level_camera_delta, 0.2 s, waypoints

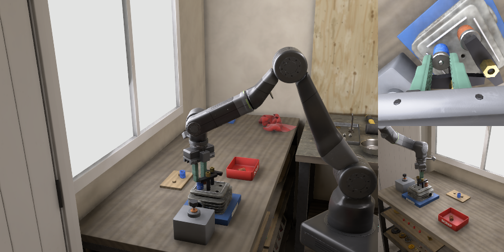R 17 645 1337, 0 100 0, 80 0 60, 24. Base. Camera 785, -1 31 95, 100 4 0

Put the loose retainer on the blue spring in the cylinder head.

R499502499500500500515 B500500500
